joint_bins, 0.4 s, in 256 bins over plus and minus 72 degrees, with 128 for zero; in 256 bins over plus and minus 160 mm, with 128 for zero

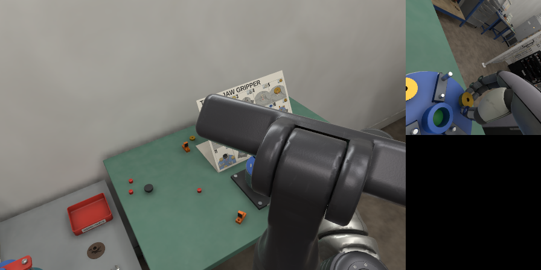R joints 107 18 30 53 -56 -95 155, 540 -265 965, 0 0 -100, -75 -66 0, 18, tips 9 25 104, 20 56 105, 5 54 104, -8 34 50. Torso joints 833. Base. Camera -77 108 1721, 75 -16 -64, -25 -97 -5

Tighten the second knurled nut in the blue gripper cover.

127 127 127 125 131 126 129 10 129 129 127 128 128 128 128 128 128 128 129 126 128 128 128 128
